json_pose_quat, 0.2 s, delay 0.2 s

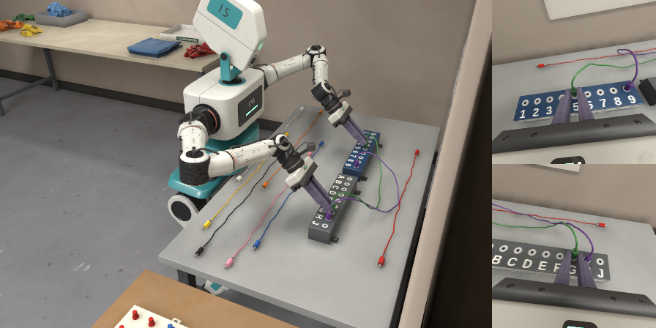R 537 -236 70, 70 0 -71, 0 -100 0, 14. L 534 215 86, 73 0 -69, 0 -100 0, 15. Base. Camera 817 -1352 923, -39 76 -52, 89 45 -2
{"right": {"position": [0.537, -0.236, 0.070], "rotation": [0.001, 0.925, 0.000, 0.381], "gripper": 0.014}, "left": {"position": [0.534, 0.215, 0.086], "rotation": [0.002, -0.918, 0.001, -0.396], "gripper": 0.015}, "base": [0.000, 0.000, 0.000]}

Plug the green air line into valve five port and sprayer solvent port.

{"right": {"position": [0.537, -0.236, 0.067], "gripper": 0.008}, "left": {"position": [0.534, 0.215, 0.073], "gripper": 0.008}}
